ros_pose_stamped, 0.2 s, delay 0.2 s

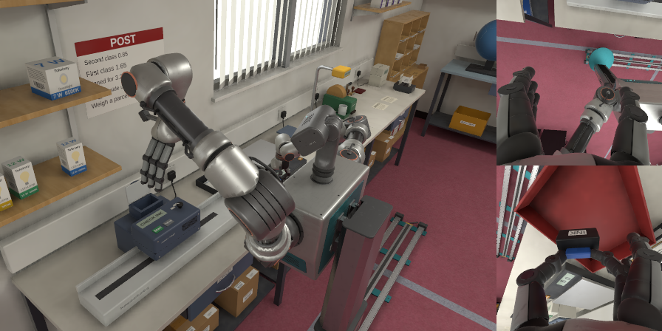R 479 -511 999, 13 -12 -98, 79 62 2, 34, tips 0 -28 145, 23 78 145, 0 24 146, -23 78 145. L 266 404 1584, 0 0 -100, 0 -100 0, 126, tips 0 76 145, 23 -74 147, 0 -74 147, -23 -74 147. Base. Camera -308 952 2079, 47 -71 -52, -81 -58 6
right_pose: {position: {x: 0.4787, y: -0.5114, z: 0.9987}, orientation: {x: 0.437, y: 0.895, z: -0.028, w: 0.085}}
right_gripper: {position: 0.0341}
right_thumb: {thumb_x: 0.0000, thumb_y: -0.0281, thumb_z: 0.1447}
right_index: {index_x: 0.0230, index_y: 0.0778, index_z: 0.1450}
right_middle: {middle_x: 0.0000, middle_y: 0.0237, middle_z: 0.1457}
right_ring: {ring_x: -0.0230, ring_y: 0.0778, ring_z: 0.1455}
left_pose: {position: {x: 0.2663, y: 0.4039, z: 1.5838}, orientation: {x: -1.000, y: 0.000, z: 0.000, w: 0.000}}
left_gripper: {position: 0.1261}
left_thumb: {thumb_x: 0.0000, thumb_y: 0.0757, thumb_z: 0.1449}
left_index: {index_x: 0.0230, index_y: -0.0741, index_z: 0.1465}
left_middle: {middle_x: 0.0000, middle_y: -0.0741, middle_z: 0.1465}
left_ring: {ring_x: -0.0230, ring_y: -0.0741, ring_z: 0.1465}
base: {forward: 0.0000, left: 0.0000, turn_left: 0.000}

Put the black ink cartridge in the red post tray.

right_pose: {position: {x: 0.4786, y: -0.5127, z: 0.9355}, orientation: {x: 0.436, y: 0.895, z: -0.026, w: 0.088}}
right_gripper: {position: 0.0196}
right_thumb: {thumb_x: 0.0000, thumb_y: -0.0124, thumb_z: 0.1399}
right_index: {index_x: 0.0230, index_y: 0.0774, index_z: 0.1451}
right_middle: {middle_x: 0.0000, middle_y: 0.0000, middle_z: 0.1369}
right_ring: {ring_x: -0.0230, ring_y: 0.0775, ring_z: 0.1454}
left_pose: {position: {x: 0.2661, y: 0.4044, z: 1.5837}, orientation: {x: -1.000, y: 0.000, z: 0.000, w: 0.000}}
base: {forward: -0.0001, left: 0.0000, turn_left: 0.000}
